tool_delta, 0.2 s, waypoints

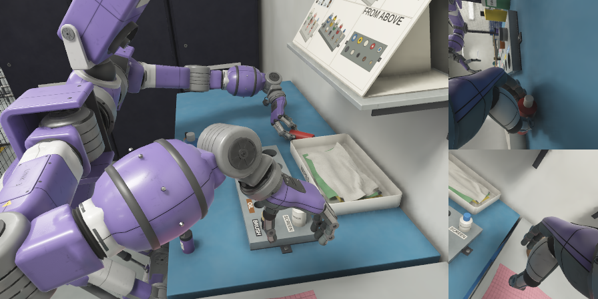R 88 419 396, 0 100 0, 99 0 16, 63, tips 15 8 124, 21 86 125, 4 85 125, -12 86 122. L 204 574 1012, 64 65 -42, 56 -1 83, 29, tips 15 -22 124, 24 -67 126, 7 -67 125, -11 -43 56. Base. Camera 597, -4 52 85, 100 8 0

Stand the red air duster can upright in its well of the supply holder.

R500500500t500500500i500500500m500500500r500500500 L496500496500500500486t501484496i498509498m500506497r500500500 B500500500
